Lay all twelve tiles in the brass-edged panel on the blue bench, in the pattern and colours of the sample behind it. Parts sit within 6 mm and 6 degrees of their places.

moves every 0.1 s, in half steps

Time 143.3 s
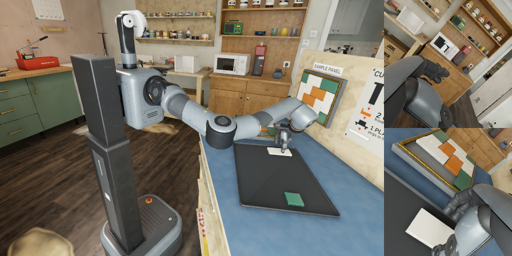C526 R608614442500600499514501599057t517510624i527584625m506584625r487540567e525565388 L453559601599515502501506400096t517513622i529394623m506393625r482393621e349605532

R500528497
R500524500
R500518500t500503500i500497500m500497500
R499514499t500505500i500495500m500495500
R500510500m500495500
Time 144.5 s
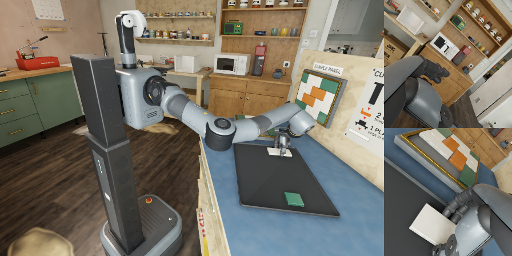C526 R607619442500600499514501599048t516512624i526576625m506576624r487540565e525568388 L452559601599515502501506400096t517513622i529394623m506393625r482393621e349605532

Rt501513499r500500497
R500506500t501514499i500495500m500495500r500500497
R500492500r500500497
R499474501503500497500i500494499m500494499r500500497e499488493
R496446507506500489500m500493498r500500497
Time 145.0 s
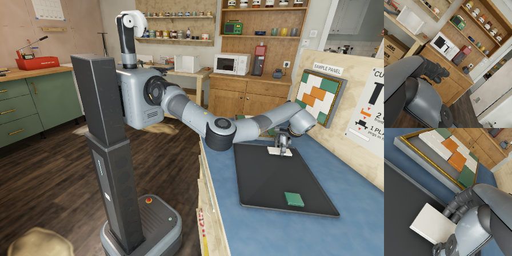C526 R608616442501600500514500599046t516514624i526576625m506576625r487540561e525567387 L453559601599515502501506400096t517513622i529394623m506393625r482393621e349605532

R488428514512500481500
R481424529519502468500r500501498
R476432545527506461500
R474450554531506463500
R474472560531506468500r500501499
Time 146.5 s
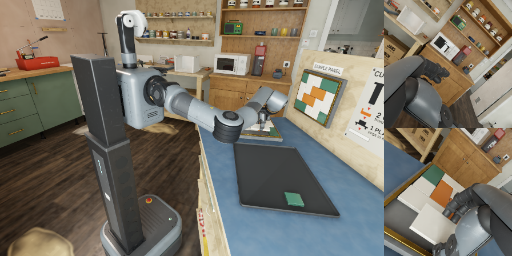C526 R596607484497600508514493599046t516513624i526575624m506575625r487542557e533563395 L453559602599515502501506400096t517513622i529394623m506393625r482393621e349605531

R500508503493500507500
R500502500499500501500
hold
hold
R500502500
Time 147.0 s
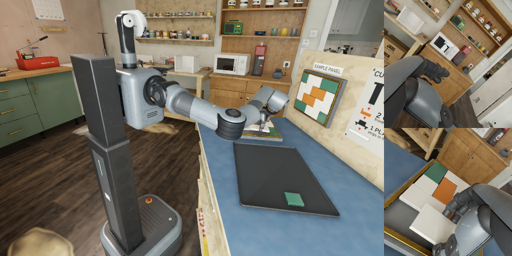C526 R596608484493600505515496599046t516513624i526576624m506575625r487542557e534563397 L453559601599515502501506400096t517513622i529394623m506393625r482393621e349605532

R500506500499500499500
R500510500
R500512500
R500514500
R501514501
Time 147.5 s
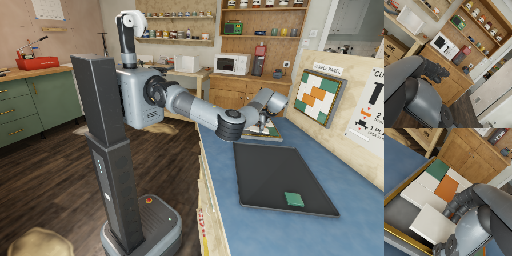C526 R596611484494600504515497599046t516513624i526576624m506575625r487542557e534564397 L453559601599515502501506400096t517513622i529394623m506393625r482393621e349605532

R503510500
R506504500
R506500500
Rt500510499i500496500m500495499
R501500499t500503500i500499500m500498500
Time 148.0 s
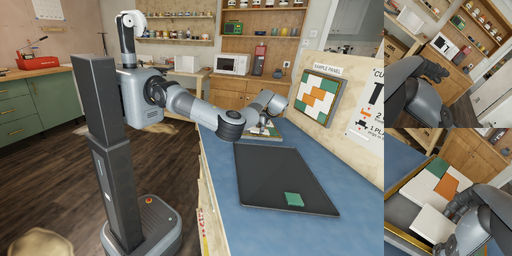C526 R597612485494600504514497599046t516513624i526576625m506575625r487542557e534565398 L453559601599515502501506400096t517513622i529394623m506393625r482393621e349605532

Rt500499500i500501500m500501500
Rt500499500i500501500m500501500
Rt500499500i500502500m500502500
Rt500496500i501506500m500506500r500499502
Rt500497500i501507500m500507500r500499505
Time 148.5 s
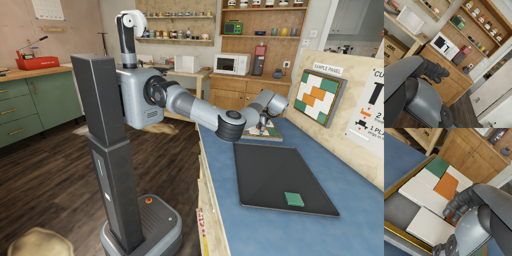C526 R597612484494600504515497599052t516510624i526579625m506579625r487542557e534565398 L453559601599515502501506400096t517513622i529394623m506393625r482393621e349605532

Rt501499500r500498506
Rr500499506
Rr500500505
Rr500500503
hold
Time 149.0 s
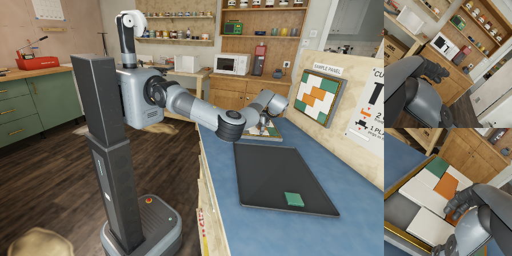C526 R597612484494600504515497599058t517509624i527584625m506584625r487540566e534565398 L453559601599515502501506400096t517513622i529394623m506393625r482393621e349605532

hold
R500494500
R500486497
R503462489503500489500e492480483
R509442475506500478500e478474465
R521440450510502464500
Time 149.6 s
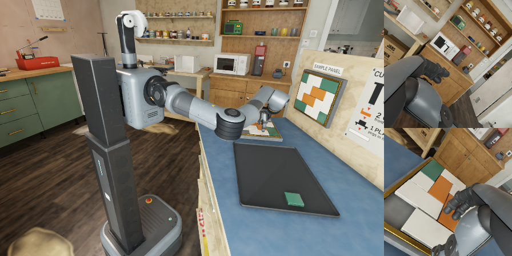C526 R598605482502600506514494599058t517509624i527584625m506584625r487540566e532561394 L453559601599515502501506400096t517513622i529394623m506393625r482393621e349605532

R534450425510506452500
R544466398504508449500
R550482381499508455500
R549494371491506470500
R541500365485504484500e465508478
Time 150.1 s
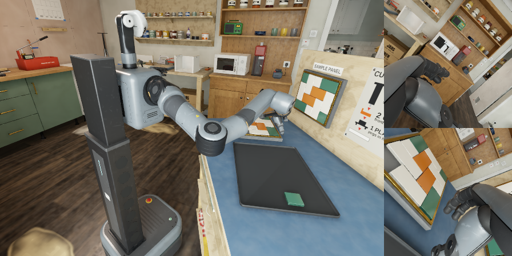C526 R611596454541591507515486598058t517509624i527584625m506584625r487540566e516568381 L453559601599515502501506400096t517513622i529394623m506393625r482393621e349605532

R529504358483502491500e468498478
R516504353483502497500
R500502354483502499500
R488502355483502502500
R473502360483500502500e460494477
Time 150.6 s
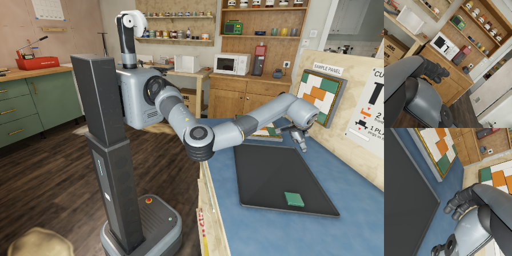C526 R613596414545589492516500599058t517509624i527584625m506584625r487540566e507569376 L453559601599515502501506400096t517513622i529394623m506393625r482393621e349605532

R462504369483500502500
R450512374487502509500
R443520381494504520500
R441532393502504531500e485484490
R444542408507504540500
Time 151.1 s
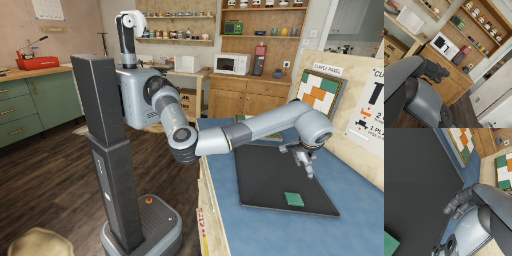C526 R599600380533593485517510598058t517509624i527584625m506584625r487540566e497567371 L453559601599515502501506400096t517513622i529394623m506393625r482393621e349605532

R458546429516504543500
R471546448520504542500
R484536471517502533500
R493524487511500523500
R497510494505500511500
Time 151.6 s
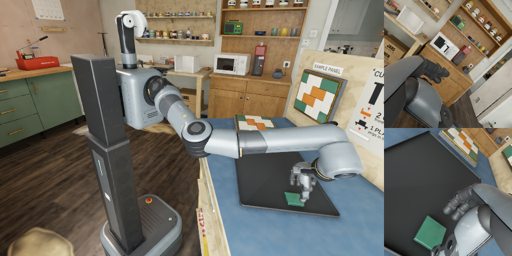C526 R590610369501600499517500599058t517509624i527584625m506584625r487540566e508564375 L453559601599515502501506400096t517513622i529394623m506393625r482393621e349605532

R499502499
R499500501
hold
R500502500
R499508501
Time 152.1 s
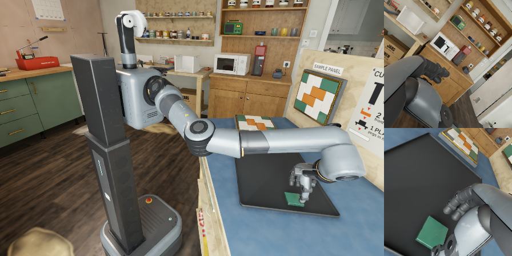C526 R590611368500600500517500598058t517509624i527584625m506584625r487540566e509564375 L453559601599515502501506400096t517513622i529394623m506393625r482393621e349605532

R496518501
R496524501
R497526500
R499524501
R500520500t500503500i500497500m500497500
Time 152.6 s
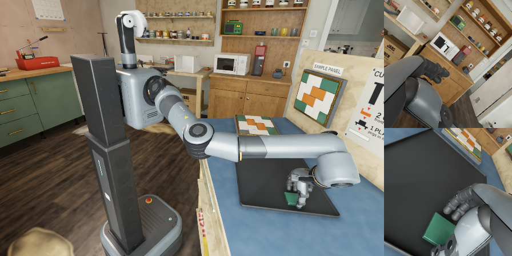C526 R589617369500600500517500598058t517509624i527584625m506584625r487540566e508567376 L453559601599515502501506400096t517513622i529394623m506393625r482393621e349605532

R500514500t500505500i500495500m500495500
R500510500m500495500
Ri500495500m500495500
Ri500495500m500495500
Rt500505500i500495500m500495500
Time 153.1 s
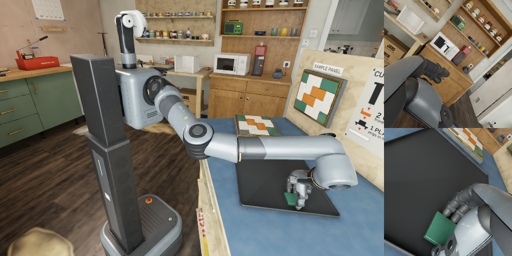C526 R589618369500600499517501598050t517510624i526577625m506577625r487540566e508567376 L452559601599515502501506400096t517513622i529394623m506393625r482393621e349605532

Ri500495500m500495500
Rt500501500i500495500m500499500
Rt500504500i500499500m500498500
Rt501509500i500498500m500497499r500500499
Rt501514499i500496499m500495498r500500497
R500506497t501515499i500495499
R500494500i500494499m500494499r500500497
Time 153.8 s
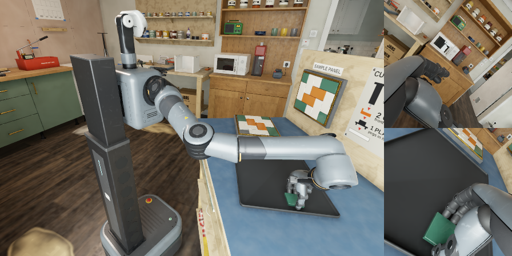C526 R589618369500600499517501598046t517511624i526574625m506574624r487540564e508567376 L453559601599515502501506400096t517513622i529394623m506393625r482393621e349605532

R500476503500500497500m500494499r500500497e493486490
R498450513496500490500r500500497
R495432530489498480500
R493428554484498468500r500500497
R495434576481498460500e428538485
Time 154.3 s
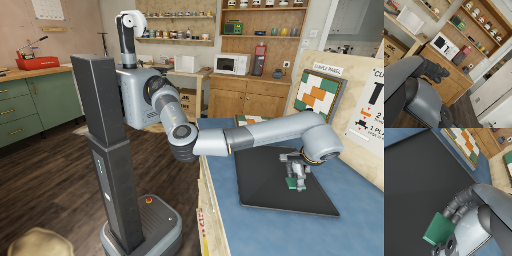C526 R589603377518598490517507598046t517512624i526574625m506574625r487540559e497565371 L453559601599515502501506400096t517513622i529394623m506393625r482393621e349605532

R497452596484496457500e436552497
R498470615490496457500r500501499e445548502
R498486623498496469500
R499494627508496482500
R497498629514496492500r500501499
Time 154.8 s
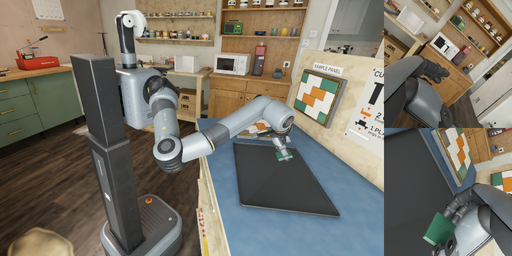C526 R590597409545588487517506598046t517512624i526574625m506574625r487541558e486577371 L453559601599515502501506400096t517513622i529394623m506393625r482393621e349605532

R495500629517498498500
R490500630517498501500
R484500633517498501500
R479498632518498502500
R473498629518498502500
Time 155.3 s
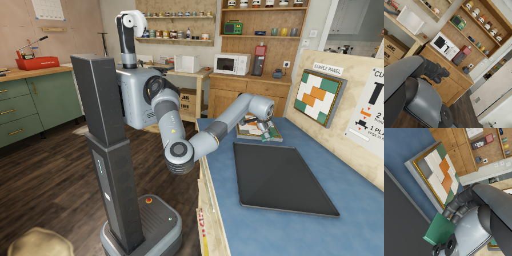C526 R587597445545589502516490598046t517512624i526574625m506574625r487542557e493581375 L453559601599515502501506400096t517513622i529394623m506393625r482393621e349605532

R472504628517498506500
R471512626514496515500
R472520619509494527500
R474528612502492537500
R479532591494494541500
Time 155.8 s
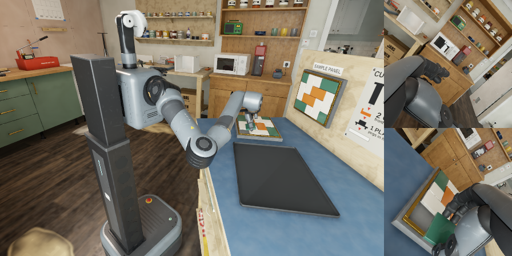C526 R579602479523597510514486598046t517512624i526574625m506574625r487542557e510581382 L453559601599515502501506400096t517513622i529394623m506393625r482393621e349605532

R485532569490494539500e581462539
R493526542489496532500
R499518520491498522500
R500510506495500513500
hold
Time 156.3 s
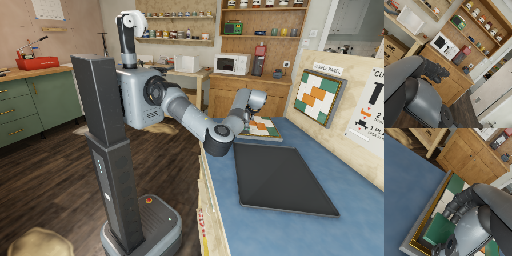C526 R577608487501600503514497599046t517512624i526574625m506574625r487542557e524574390 L453559601599515502501506400096t517513622i529394623m506393625r482393621e349605532

hold
hold
R500500503
R500502506500498500500
R500504506
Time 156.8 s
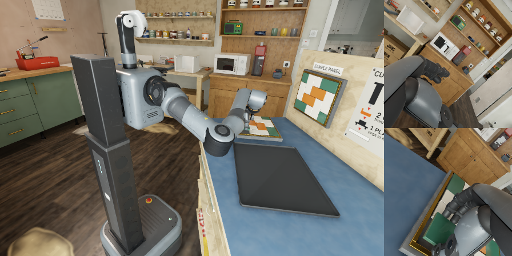C526 R576608487501600503514497599046t517512624i526574625m506574625r487542557e524574390 L453559601599515502501506400096t517513622i529394623m506393625r482393621e349605532

R498506504
R500508503
R499512501
R500514500
R500514500
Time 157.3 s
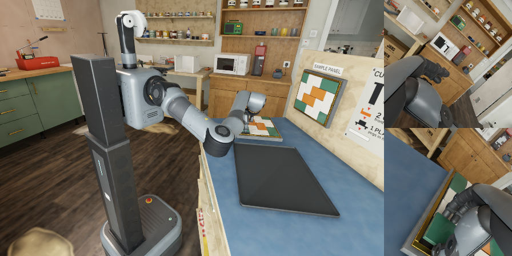C526 R576611488501600503514497599046t517512624i526574625m506574625r487542557e524575391 L453559601599515502501506400096t517513622i529394623m506393625r482393621e349605532

R500510500
R500506500t500510499i500495499m500495499r500501500
Rt500503500i500498500m500498500
Rt500499500i500501500m500501500r500499500
Rt500499500i500502500m500501500r500499500
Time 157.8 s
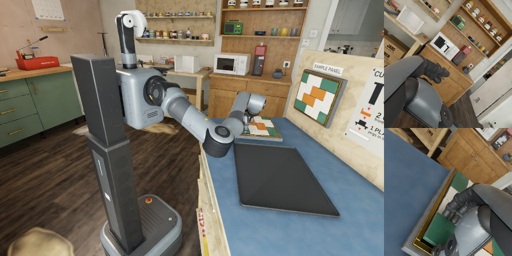C526 R576613488501600503513497599049t516510624i526575625m506575625r487542557e524575391 L453559601599515502501506400096t517513622i529394623m506393625r482393621e349605532

Rt500499500i500502500m500502500
Rt500498500i500503500m500503500
Rt500496500i501508500m500508500r500500502
Rt500498500r500499505
Rt500501500r500498506
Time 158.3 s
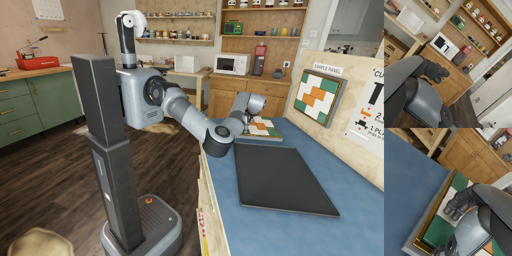C526 R576613488501600503513497599059t516507624i527583625m506583625r487541560e524575391 L453559601599515502501506400096t517513622i529394623m506393625r482393621e349605532

Ri500501500r500499506
Rr500500505
Rt500501500
hold
Rr500500501
hold
R500496500
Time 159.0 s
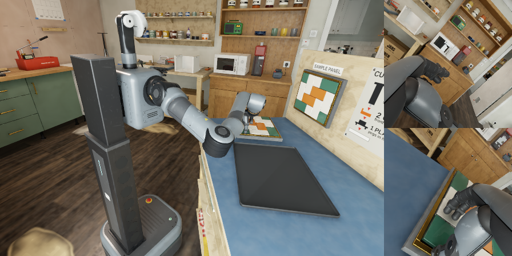C526 R576613488501600503513497599058t517509624i527584625m506584625r487540567e524575391 L453559601599515502501506400096t517513622i529394623m506393625r482393621e349605532

R499480499
R499460496
R502442484506508492500
R504428472512518483500t500498500i500503500m500503500
R503428459513526476500
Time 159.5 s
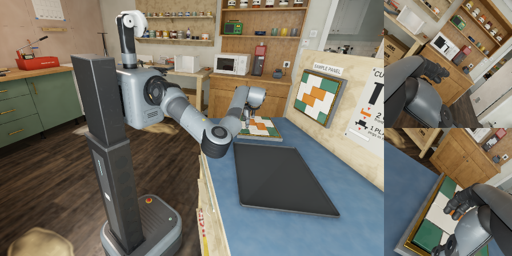C526 R577600485508599507520491598059t517509624i527584625m506584625r487540567e521575387 L453559602599515502501506400096t517513622i529394623m506393625r482393621e349605532

R504436452514530474500t500497500i500503500m500503500
R506440453512532472500t500496500i500504500m500504500
R506444456511530473500i500503500
R504452463508526476500t500495500i500505500m500505500
R504464472506520480500
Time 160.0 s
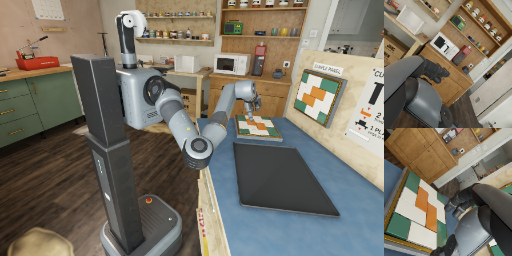C526 R579584473535593512541474587069t516504624i527590625m506590625r487540567e506582381 L453559601599515502501506400096t517513622i529394623m506393625r482393621e349605532

R503480486503512489500
hold
hold
hold
hold
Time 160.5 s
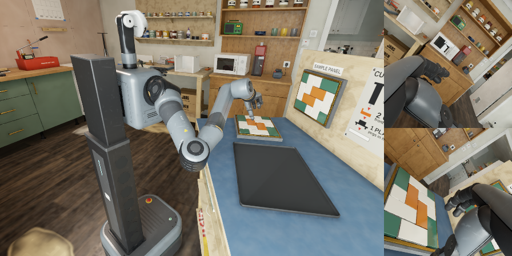C526 R580581471540591511544470585074t516501624i528592625m506592625r487540567e504583380 L453559601599515502501506400096t517513622i529394623m506393625r482393621e349605532

hold
hold
hold
hold
hold
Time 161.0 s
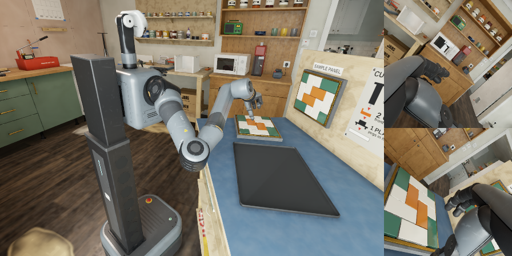C526 R580581471540591511544470585074t516501624i528592625m506592625r487540567e504583380 L453559601599515502501506400096t517513622i529394623m506393625r482393621e349605532

hold
hold
hold
hold
hold
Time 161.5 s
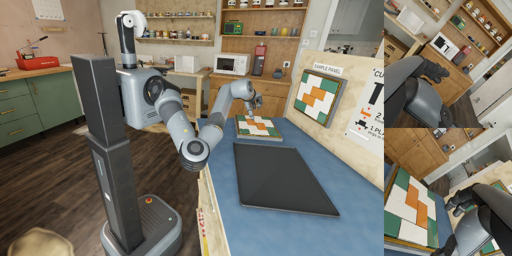C526 R580581471540591511544470585074t516501624i528592625m506592625r487540567e504583380 L453559601599515502501506400096t517513622i529394623m506393625r482393621e349605532

done
